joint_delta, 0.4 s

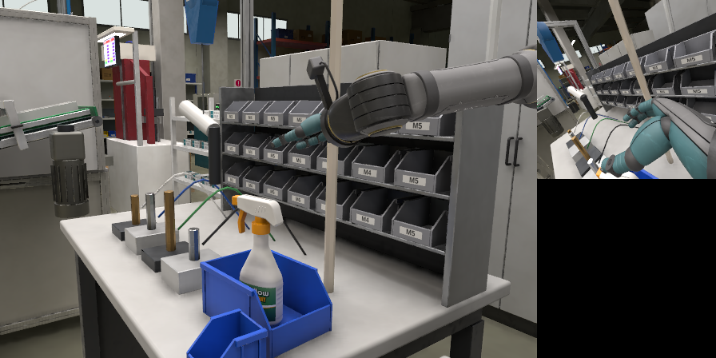R joints 56 16 34 86 98 -82 -6, 392 -398 1180, 36 -85 -38, -92 -39 0, 60, tips 13 3 105, 18 76 105, 3 75 106. Torso joints 494. Camera 812 152 1237, -56 -81 -17, -83 56 0

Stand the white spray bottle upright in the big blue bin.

R495462504447531475418499t500501500i500500500m500500500
